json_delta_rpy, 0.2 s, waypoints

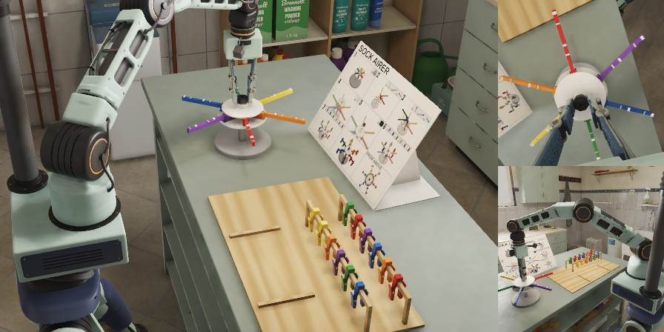R 500 442 1011, -1 1 -100, -99 14 1, 28. Base. Camera 3 -1294 1980, 24 80 -55, 96 -28 0

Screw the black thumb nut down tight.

{"arm": {"rotation": {"roll": -0.5, "pitch": 0.1, "yaw": 0.5}, "grip": 0.32}, "base": {"forward": -0.1, "left": 0.4, "turn_left": 0.0}}
